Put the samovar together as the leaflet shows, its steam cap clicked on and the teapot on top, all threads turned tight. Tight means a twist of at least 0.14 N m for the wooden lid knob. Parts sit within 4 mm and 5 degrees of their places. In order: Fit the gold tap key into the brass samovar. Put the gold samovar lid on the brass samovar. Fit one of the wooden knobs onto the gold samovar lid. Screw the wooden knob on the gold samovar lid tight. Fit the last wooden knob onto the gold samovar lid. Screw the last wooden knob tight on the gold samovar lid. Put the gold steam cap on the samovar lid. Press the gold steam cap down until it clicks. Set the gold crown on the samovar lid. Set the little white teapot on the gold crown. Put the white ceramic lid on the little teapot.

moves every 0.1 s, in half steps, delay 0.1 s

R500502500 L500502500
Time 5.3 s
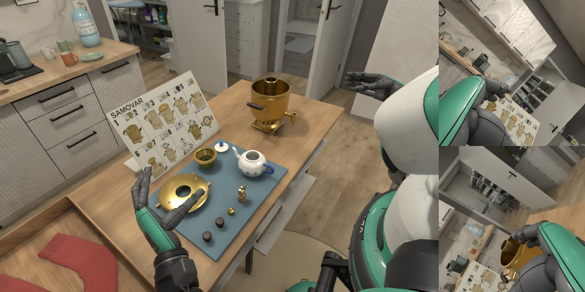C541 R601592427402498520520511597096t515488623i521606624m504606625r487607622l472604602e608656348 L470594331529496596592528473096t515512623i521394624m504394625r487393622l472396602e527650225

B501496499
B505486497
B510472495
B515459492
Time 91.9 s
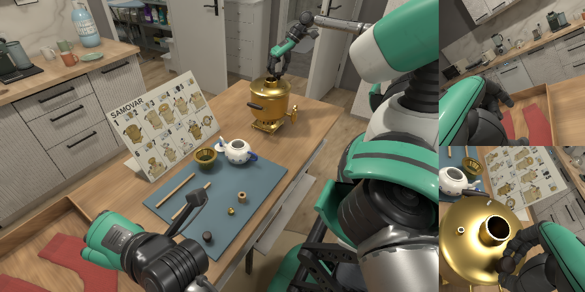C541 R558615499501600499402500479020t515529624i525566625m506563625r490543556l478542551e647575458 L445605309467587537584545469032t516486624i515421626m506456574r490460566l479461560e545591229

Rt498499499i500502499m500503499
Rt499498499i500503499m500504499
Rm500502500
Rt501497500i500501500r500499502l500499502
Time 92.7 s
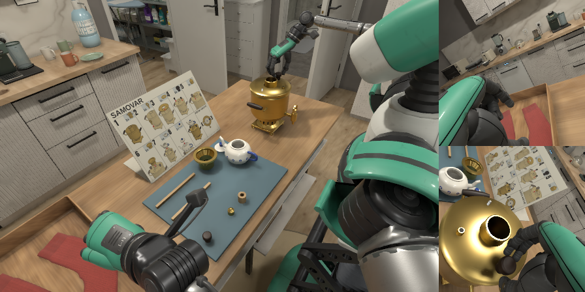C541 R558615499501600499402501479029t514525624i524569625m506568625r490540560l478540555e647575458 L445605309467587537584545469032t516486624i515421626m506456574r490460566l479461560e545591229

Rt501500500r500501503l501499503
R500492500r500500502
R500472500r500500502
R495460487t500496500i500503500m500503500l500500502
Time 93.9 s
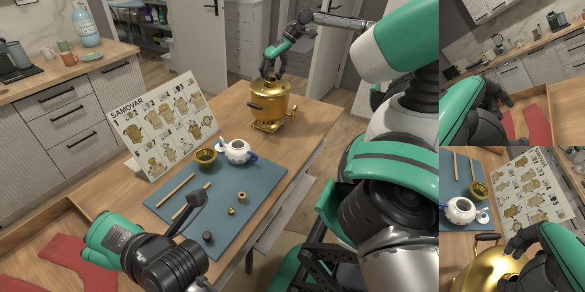C541 R545607469501600500402501479036t514521624i524572625m506572625r490541566l479539560e647572458 L445605309467587537584545469032t516486624i515421626m506456574r490460566l479461560e545591229

R453524396500498502500
R453530396
R453532396e455472507
R452534398e445466506
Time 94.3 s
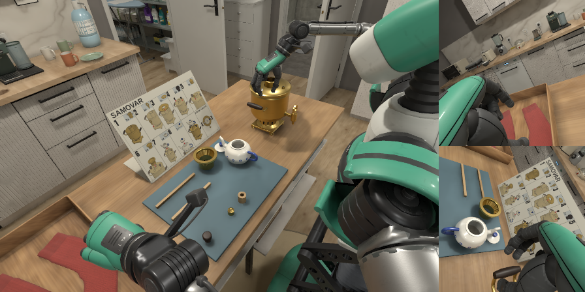C541 R535612448500600500402500479036t514521624i524572625m506572625r490541566l479539560e640569459 L445605309467587537584545469032t516486624i515421626m506456574r490460566l479461560e545591229

R450536400e437464505
R450542400e429470505
R450542402e420468500
R450542402e412470495
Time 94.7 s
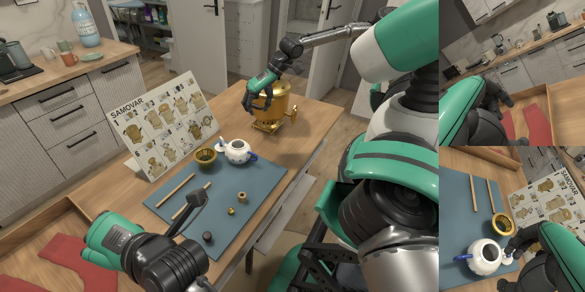C541 R525619427501600500402501478036t514521624i524572625m506572625r490541566l479539560e625562460 L445605309467587537584545469032t516486624i515421626m506456574r490460566l479461560e545591229

R450542404e405470488
R450542402e398472479
R448542404
R448544402
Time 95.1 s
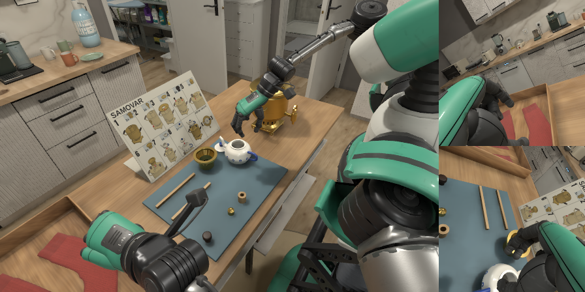C541 R515627408501600500402501478036t514521624i524572625m506572625r490541566l479539560e604557456 L445605309467587537584545469032t516486624i515421626m506456574r490460566l479461560e545591229

R448542404
R448540404e396504453
R446538404e401504445
R446538402
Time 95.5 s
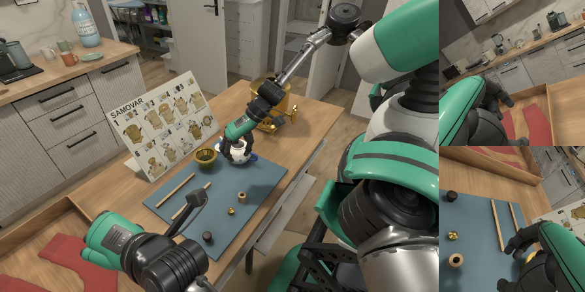C541 R504635388501600500402501478036t514521624i524572625m506572625r490541566l479539560e583558447 L445605309467587537584545469032t516486624i515421626m506456574r490460566l479461560e545590229

R448538402
R448534402500500502500
R448536404e426524424
R448536404e430532420
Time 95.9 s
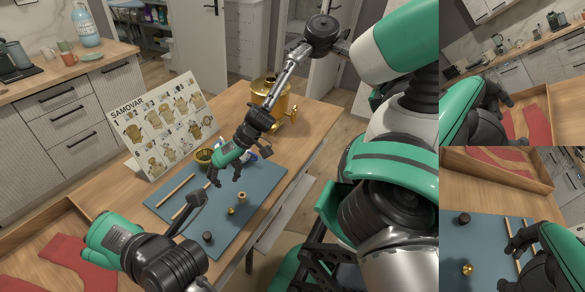C541 R494643368501600500403501478036t514521624i524572625m506572625r490541566l479539560e565564433 L445605309467587537584545469032t516486624i515421626m506456574r490460566l479461560e545591229

R448538404e438556425
R449542408e450588438
R454546419e462606444
R466548442e479598455
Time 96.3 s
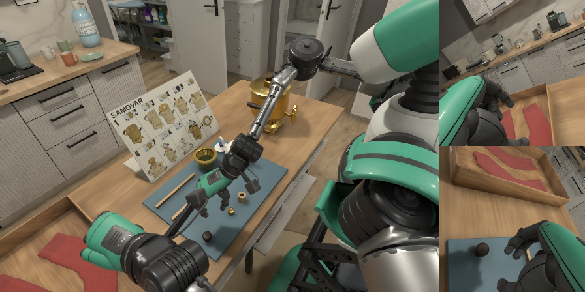C541 R484650348501600500403501477036t514521624i524572625m506573625r490541566l479539560e554580419 L445605309467587537584545469032t516486624i515421626m506456574r490460566l479461560e545591229

R481546472e493578475
R491534493e503548494
hold
hold
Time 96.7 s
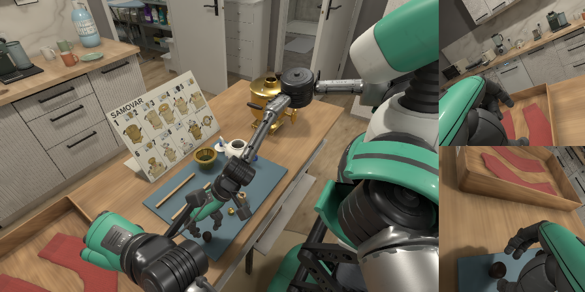C541 R481658342501600500403501478036t515521624i524572625m506573625r490541566l479539560e553592415 L445605309467587537584545469032t516486624i515421626m506456574r490460566l479461560e545591229

hold
hold
R500518502t500502500i500499500m500498500e504518502
R500534504t501505500i499497500e508540501
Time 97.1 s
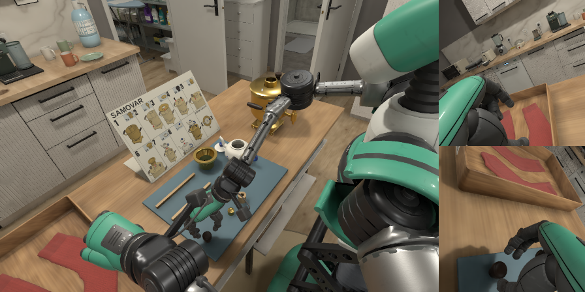C541 R480659342500600501403500478036t515521624i524572625m506572625r490541566l479539560e553593415 L445605309467587537584545469032t516486624i515421626m506456574r490460566l479461560e545590229

R500542504t500502500i500499500e510550499
R500534502t501504500i500497500m500498500e510544499
R500524500t500501500e508534499
Rt500504500i500494500m500495500e506520501
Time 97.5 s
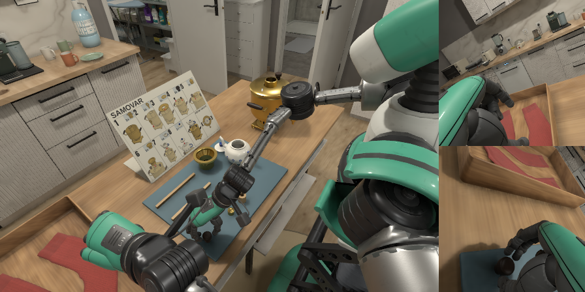C541 R481666343501600500403501478029t515525624i524568626m506570625r490541566l479539560e555603415 L445605309467587537584545469032t516486624i515421626m506456574r490460566l479461560e545591229

Ri500494500
Rt500504500i500494500m500495500
Rt500499500i500499500m500495500
Rm500495500
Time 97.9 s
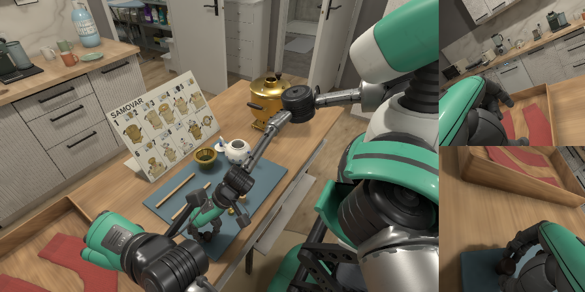C541 R481666343500600501403500478022t515527624i524564626m506564625r490541566l479539560e556604415 L445605309467587537584545469032t516486624i515421626m506456574r490460566l479461560e545591229

R500504500m500495500
Rt500505499i499496499m500500499
Rt501510498i499494499m500499499r500500498l500500498
Rt500509498i499495499m500500499r500500497
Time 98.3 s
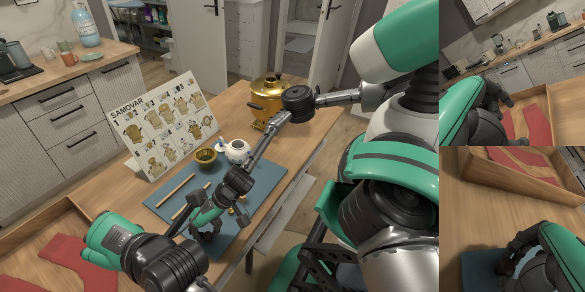C541 R480666343500600501403500478021t515526624i524563626m506562625r490541565l479539559e556604415 L445605309467587537584545469032t516486624i515421626m506456574r490460566l479461560e545591229

R500504500t501509498m500498499l501500497
Rt501510498i499494498m500497499r500500497
Rm500496499r500500497l501501497
Rt501511498i499493498
